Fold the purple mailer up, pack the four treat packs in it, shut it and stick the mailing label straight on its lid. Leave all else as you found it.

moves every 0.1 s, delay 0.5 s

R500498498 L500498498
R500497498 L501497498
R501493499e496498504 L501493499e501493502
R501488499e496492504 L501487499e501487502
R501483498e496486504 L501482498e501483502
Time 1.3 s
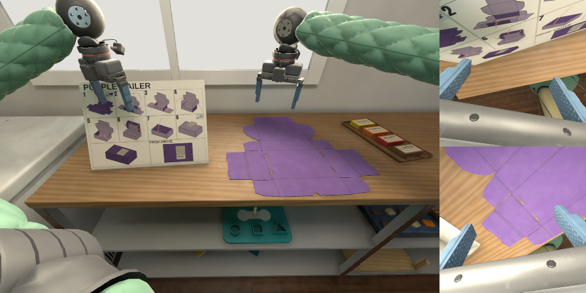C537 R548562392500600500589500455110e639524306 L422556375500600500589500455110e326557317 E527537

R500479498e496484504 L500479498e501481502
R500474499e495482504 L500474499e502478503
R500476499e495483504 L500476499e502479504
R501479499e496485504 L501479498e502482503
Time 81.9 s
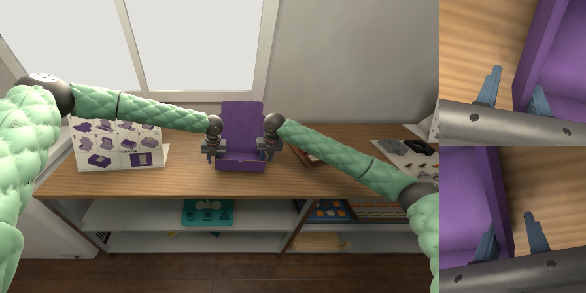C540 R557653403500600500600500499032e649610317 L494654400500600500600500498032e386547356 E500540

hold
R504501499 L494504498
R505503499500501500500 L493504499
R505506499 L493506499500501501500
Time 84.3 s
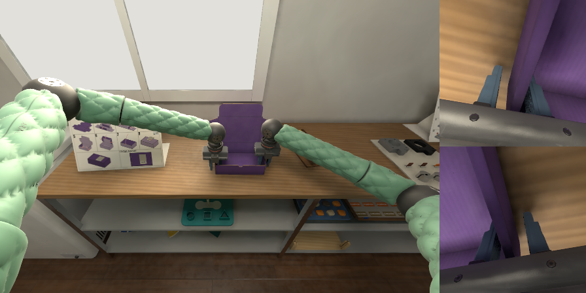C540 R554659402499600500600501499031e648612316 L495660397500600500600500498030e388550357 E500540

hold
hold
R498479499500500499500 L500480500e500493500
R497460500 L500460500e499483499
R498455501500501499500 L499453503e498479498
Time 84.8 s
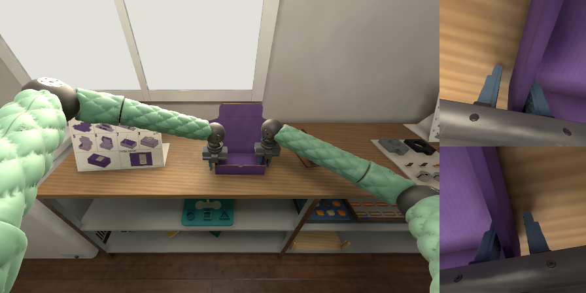C540 R554659401499600500600501499031e648612316 L495660396500600500600500498030e388551357 E500540

R501465503 L497460508e499484498
R508477512 L491474524
R513494516 L486493534
R510500512 L489502525
hold
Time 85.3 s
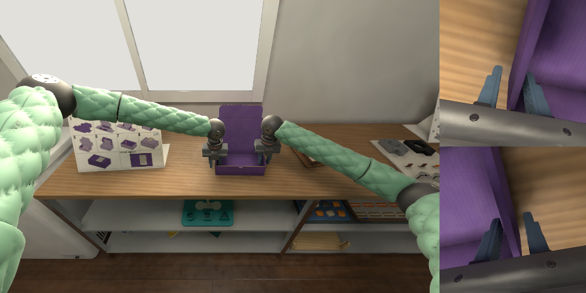C540 R554649402500600501600500498031e648608318 L495651397500600500600500498030e386544356 E500540

L499498498501500500500
L499497497
hold
hold
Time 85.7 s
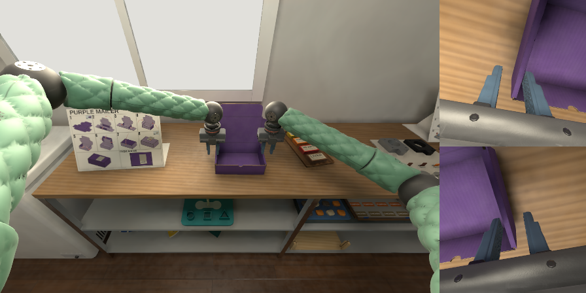C540 R558641407500600500600500498031e648605321 L491641408500600500600500498030e385542355 E500540

R499505504 L499505504
R499510508 L499510507
R499511505 L499511505e509512505
R499510501 L499510501e508508504
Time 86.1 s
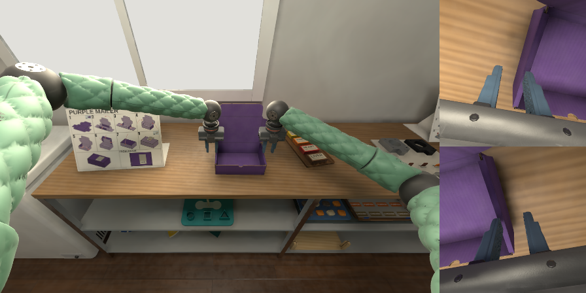C540 R558641407501600500600499498031e648605320 L491641408500600500600500498030e384541355 E500540

R500511499500500500500 L499512499
R500515499 L499516499
R500516499 L498517499
hold
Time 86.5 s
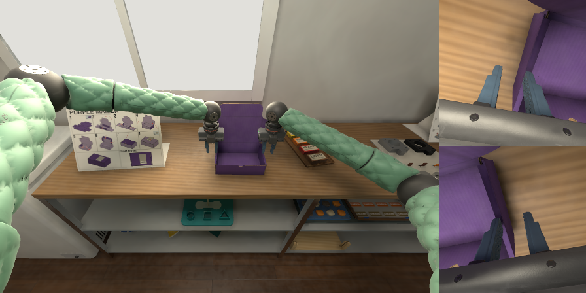C540 R558645409500600500600500498031e647606321 L491644411500600500600500498030e386543356 E500540

R500515499
hold
hold
hold
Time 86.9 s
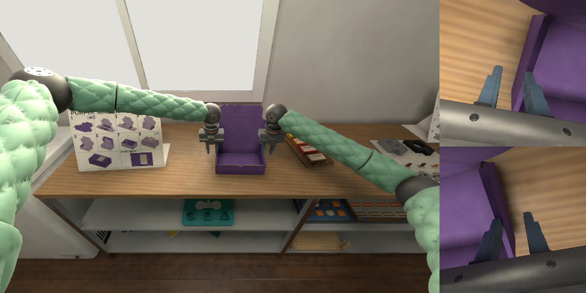C540 R559646411499600501600501498031e647607322 L492646413501600501600499498030e387544358 E500540

R501501499 L498502499
R504488499500500497540 L496488499500500502500
R517476498501499498540 L490474500502502501500e491487495
R533469494503498499540 L484463500503505499500e484481491
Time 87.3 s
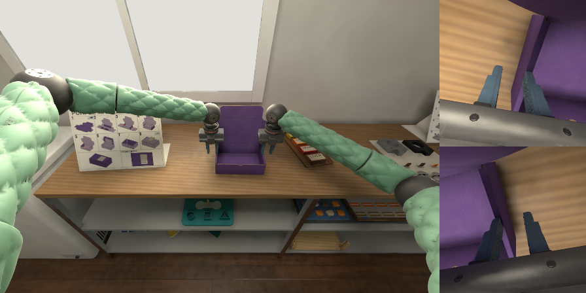C539 R559646412498600500600502498031e647607323 L492645413502600500600498498030e387545359 E500540

R546479493505497500540 L483466504505510496500
R550496497506496500540e527488475 L488479510507513493520
R554506503506495500532 L490487516507515492500
R553508506506495500500 L492491517506515493500
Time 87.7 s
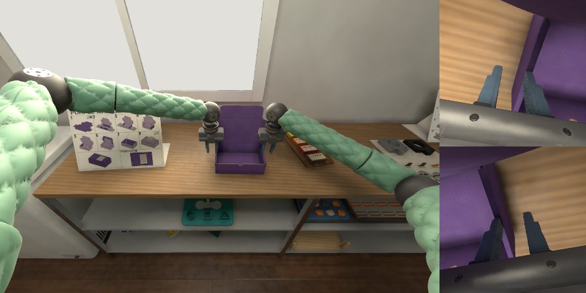C540 R560643410500600500600500498031e649604320 L490643412501600500600499498030e383542354 E500540

R554509506507495500500 L493491516507515492500
R552506504507496500500 L494491513507515492500
R552504502506496500500 L495491509507515492500e490512495
R553504502506495500500 L496491507507515492500
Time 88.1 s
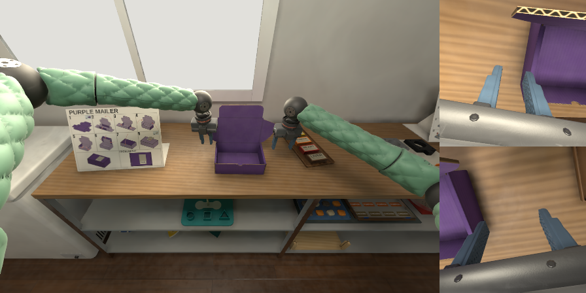C540 R578637409499600506600500502074e660599311 L485632415508599506598493484030e375538351 E500540

R553504503507496501500 L498491507507515493500
R551505503507496501500e513491479 L497493508507515492500
R529503502 L498494507507515492500
R508500500 L497494506507515492500
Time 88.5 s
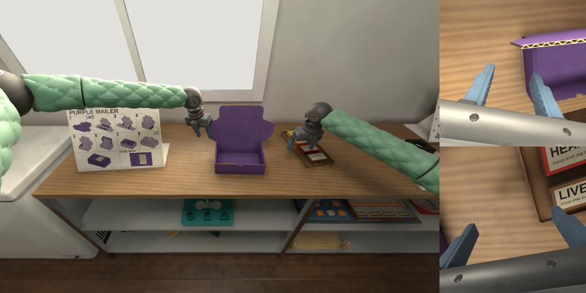C540 R604642412498599516599500510102e674594293 L482628422523596513589484458050e366543345 E500540

R498499499 L498494505506515492500
L498494505506515492500
L499493504507515492500e500518500
L499493503507515492500
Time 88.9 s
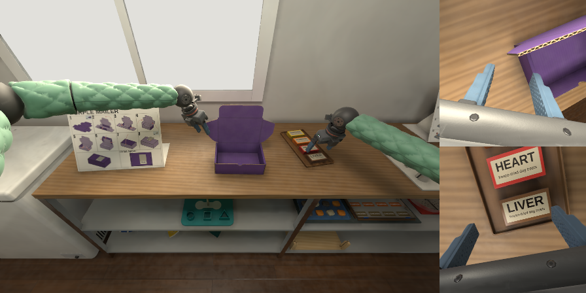C540 R624644413496597525599500517102e679590284 L481625426536592516577481439050e361547343 E500540

L500493503507515492500
L499494503507515493500
L499494502507515493500
L499495501507515492500
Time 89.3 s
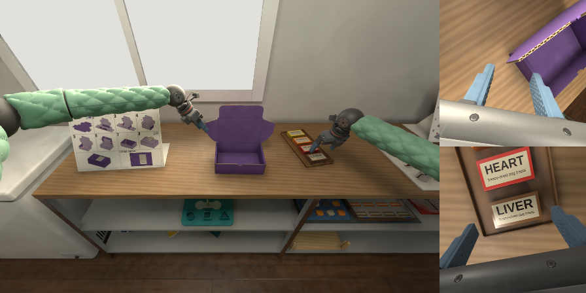C540 R627644413496597525599500517102e680589283 L481622429552585514556480419050e356555339 E500540

L499496501507515492500
L500495500507515492500
L500495500507515492500e510522504
L500496499506514492500e511519505
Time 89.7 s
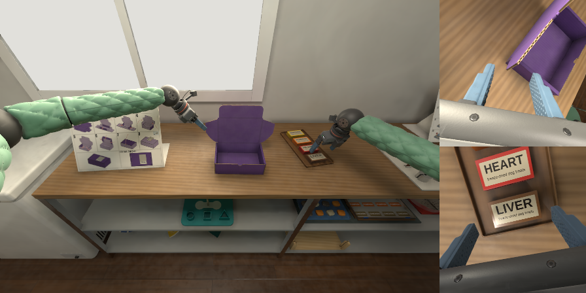C540 R627644413496597525599500517102e680589283 L481620431562578510536483408050e355562338 E500540

L500498499504509495500
L500498499
hold
hold
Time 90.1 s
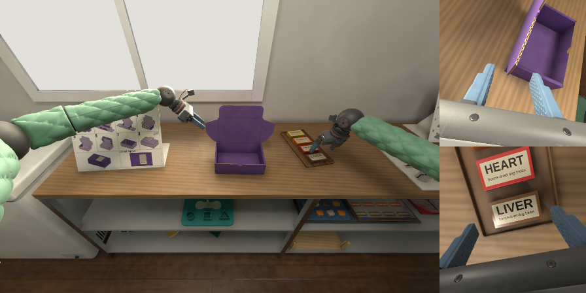C540 R627644413496597525599500517102e680589283 L481618431572569502512490401050e355571337 E500540

hold
hold
R499513501500499500500
R500527502
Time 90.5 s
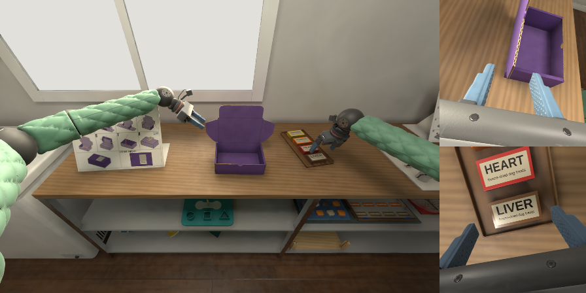C540 R627645413496597525599500517102e680589283 L481617432577564496498496400050e356575337 E500540

R500533503501499500500
R500529503501499499500
R499518501
hold
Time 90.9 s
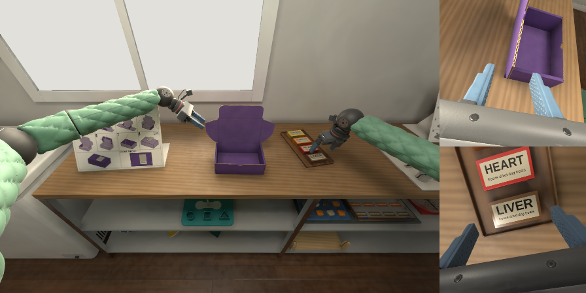C540 R627647414495597525598500517102e680590283 L481617432577564496498496400050e356575337 E500540

R499498498500500500500
R499498498500500500485
hold
hold
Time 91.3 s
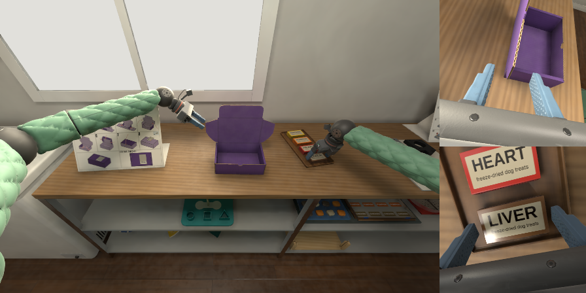C540 R627659415496597525598500519102e678595283 L481618431577564496498496400050e356575337 E500540

L499499499
R498494499
R495477497
R488460495
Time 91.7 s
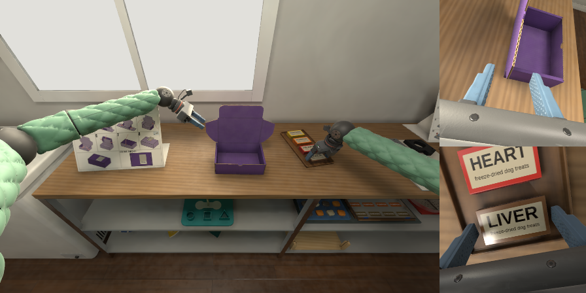C540 R627659415496597525598500519102e678595284 L481617432577564496498496400050e356575337 E500540

R472463495500501500500
R455475496500502500500
R447484498500502500500e483510528
R447485499500503500500
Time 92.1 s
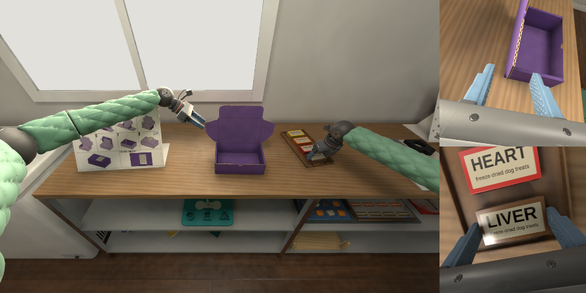C540 R626656414496597526598500519089e678594283 L481618431577564496498496400050e356575337 E500540

R447486499500503500500
R448486499500503500500
R446486499500503500500
R446487500500503500500
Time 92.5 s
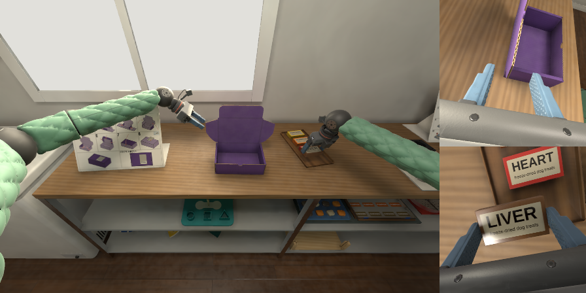C540 R613645414496597526599499517089e677593287 L481617432577564496498496400050e356575337 E500540

R448488500500503500500e471510534
R446489499500504501500e469509535
R447490498500504500500
R447493497500504500500
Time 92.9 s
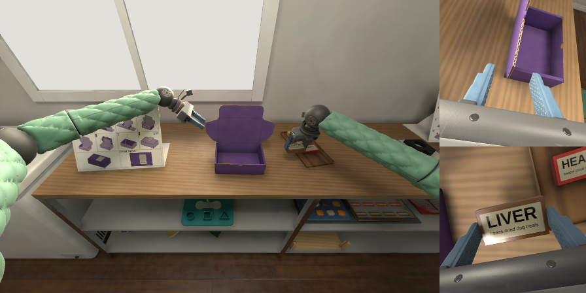C540 R587639413498597526599499511089e667598301 L481617431577564496498496400050e356575337 E500540

R446496499500504500500
R448499504500504500500
R447501507500503500500
R449503510500502500500e456509531
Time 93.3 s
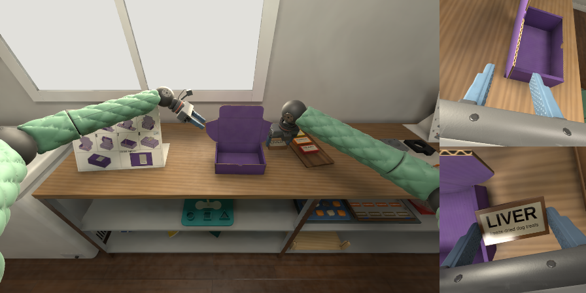C540 R565634414499597526600500506089e656602314 L482618431577564496498496400050e356575337 E500540

R454509514500502500500e457508527
R464511516501502500500e462508521
R479508509
R494502502
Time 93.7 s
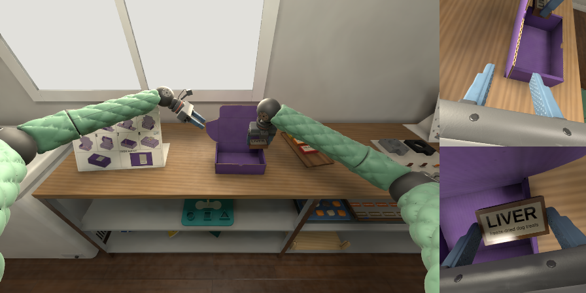C540 R544634415500597526600499501089e645606324 L482617431577564496498496400050e356575337 E500540

R501499499500500501500
hold
R501501499
R500515498
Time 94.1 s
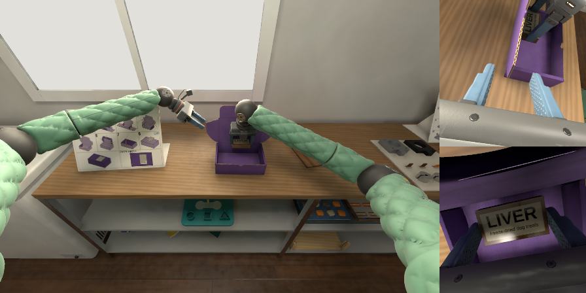C540 R526639421502597526600499498089e628610334 L482618431577564496498496400050e357575336 E500540

R500531497
R500537496
R500537496
R500526497e495510497
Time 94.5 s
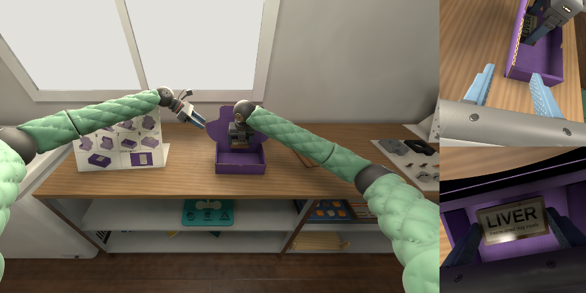C540 R526639421501597526600500498089e626610335 L482618431577564496498496400050e356575336 E500540

R501516498500500500513
R501505499
hold
hold
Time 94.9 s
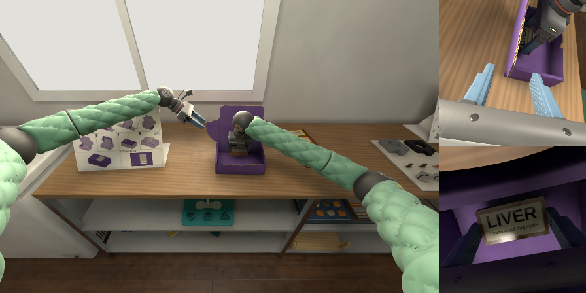C540 R525655420501597526600500498089e626617331 L482618431577564496498496400050e357575336 E500540

R501495499
R501476496
R502455493
R509449492
